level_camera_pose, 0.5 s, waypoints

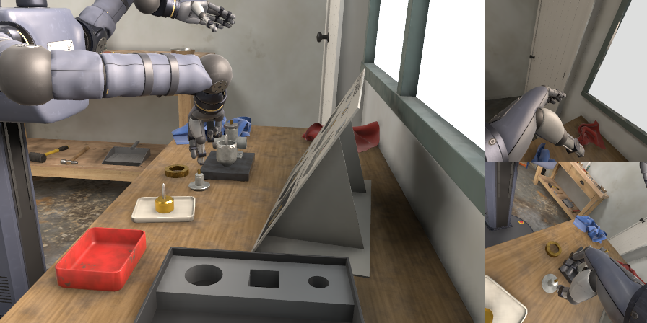R -93 317 939, 0 100 0, -23 0 97, 27, tips 14 26 124, 24 68 125, 7 68 125, -10 40 65, -21 40 59. L -57 50 1360, 83 50 -26, -41 23 -88, 96, tips 15 12 123, 21 -106 124, 4 -106 125, -13 -107 122, -28 -104 102. Base. Camera 396, 0 33 94, 100 -1 0
R477579485500600500477500597027t500500500i500500500m500500500r500500500l500500500 L486513590583550474459523412096t500500500i500500500m500500500r500500500l500500500 B500500500

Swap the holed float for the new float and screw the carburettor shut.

R477578485500600500477500597039t500484502i498518502m498484485l500499501
